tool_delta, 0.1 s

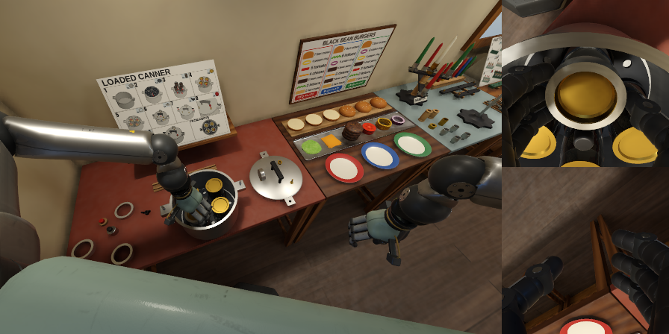R 340 582 175, 0 100 1, -98 -1 22, 45, tips 0 -30 145, 23 32 147, 0 32 147, -23 33 147. L -200 651 286, 2 100 -1, -90 3 43, 71, tips 0 45 145, 23 -36 146, 0 -43 146, -23 -36 146. Base. Camera 1591, 0 80 60, 100 0 0

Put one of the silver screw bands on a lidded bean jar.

R500500500500500500501t500500500i500500500m500500499r500501500 L500500493500500479506t500504500i500495500m500495500r500495500 B500500500
